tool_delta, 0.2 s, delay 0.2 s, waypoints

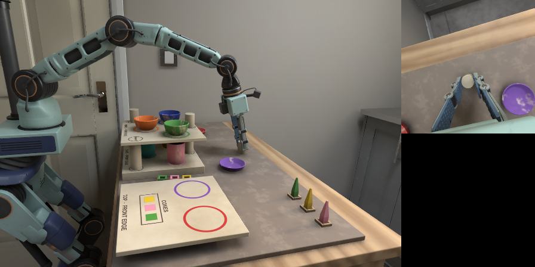R 157 314 902, 25 97 6, 24 0 -97, 30. Base. Camera 366, 1 30 95, 100 -2 0

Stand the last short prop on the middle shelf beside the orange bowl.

R506498440499500500470 B501500500
